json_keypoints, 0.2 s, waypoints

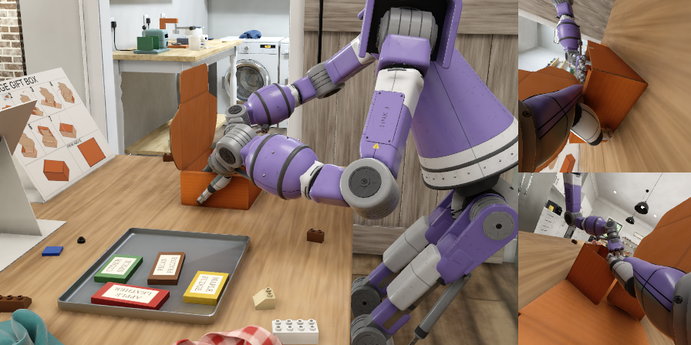R 450 -104 784, -13 47 -87, 2 88 47, 27, tips 48 106 74, 27 143 97, 4 153 102, -18 145 97. L 488 124 803, 60 -7 -80, 0 100 -9, 5, tips 13 -34 124, 21 -53 125, 4 -55 125, -12 -57 121. Base. Camera 164 1384 1248, 15 -95 -29, -99 -16 1
{"right": {"points": [465.3, -160.9, 889.0, 449.8, -125.2, 773.1, 450.7, -83.5, 795.4], "thumb": [48.5, 106.0, 74.0], "index": [27.0, 143.2, 96.7], "middle": [4.5, 153.3, 101.8], "ring": [-17.7, 145.3, 97.3]}, "left": {"points": [416.2, 132.3, 898.7, 487.9, 136.2, 801.7, 487.8, 111.6, 803.8], "thumb": [13.4, -34.0, 123.6], "index": [20.6, -52.7, 124.8], "middle": [4.4, -54.6, 124.9], "ring": [-12.4, -56.9, 121.1]}, "base": [0.0, 0.0, 0.000]}

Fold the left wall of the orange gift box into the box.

{"right": {"points": [463.6, -158.7, 886.1, 447.5, -123.7, 770.0, 448.5, -81.4, 792.4], "thumb": [51.0, 104.8, 74.3], "index": [26.8, 142.5, 97.4], "ring": [-18.6, 145.3, 97.3]}, "left": {"points": [414.6, 135.2, 878.2, 488.9, 134.9, 783.4, 488.4, 115.0, 785.2], "thumb": [16.5, -47.1, 119.7], "index": [20.5, -46.7, 122.8], "middle": [4.6, -50.5, 123.1], "ring": [-12.3, -55.9, 120.8]}, "base": [-0.1, 0.0, 0.000]}
